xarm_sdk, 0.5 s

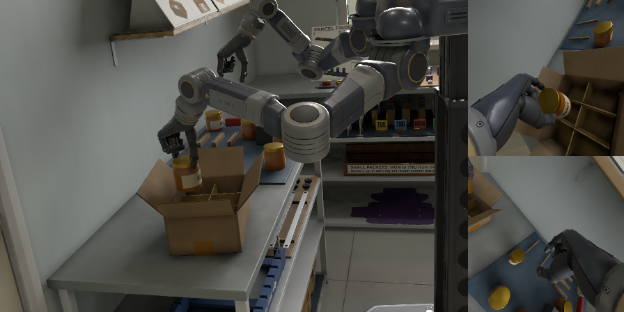R 498 -250 313, 0 0 -100, 99 15 0, 22, tips 15 21 124, 15 73 125, 6 44 74, -10 40 66, -22 39 59. L 594 146 201, 0 0 -100, -74 67 0, 36, tips 15 -15 124, 17 -88 126, 6 -45 63, -10 -43 57, -21 -41 52. Base. Camera 297 1455 668, 12 -94 -33, -99 -9 -11
right.set_servo_cartesian([497.9, -250.0, 313.3, 180.0, 0.2, 98.5])
right.set_gripper_position(195)
right.move_thumb(15.0, 21.3, 124.1)
right.move_index(15.1, 73.1, 125.4)
right.move_middle(6.3, 43.5, 74.1)
right.move_ring(-9.9, 40.2, 66.2)
right.move_little(-21.7, 39.3, 59.4)
left.set_servo_cartesian([594.0, 145.6, 201.1, 179.9, -0.1, -132.5])
left.set_gripper_position(316)
left.move_thumb(14.9, -15.4, 124.4)
left.move_index(16.8, -87.6, 126.1)
left.move_middle(6.1, -44.7, 63.4)
left.move_ring(-10.0, -43.1, 56.6)
left.move_little(-21.4, -41.3, 51.5)
base.move(0.0, 0.0, 0.0)

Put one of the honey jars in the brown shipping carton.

right.set_servo_cartesian([497.6, -250.4, 313.3, 180.0, 0.2, 98.3])
right.set_gripper_position(199)
right.move_thumb(15.0, 21.2, 124.1)
right.move_index(14.5, 73.6, 125.4)
right.move_middle(6.3, 43.5, 74.2)
right.move_ring(-9.9, 40.2, 66.4)
right.move_little(-21.5, 39.3, 59.4)
left.set_servo_cartesian([593.7, 145.5, 178.9, 180.0, 0.1, -132.4])
left.set_gripper_position(187)
left.move_thumb(18.0, -49.6, 114.5)
left.move_index(18.3, -52.0, 119.9)
left.move_middle(6.1, -45.2, 63.9)
left.move_ring(-10.2, -42.5, 57.0)
left.move_little(-21.0, -41.3, 51.5)
base.move(-0.1, -0.2, 0.0)
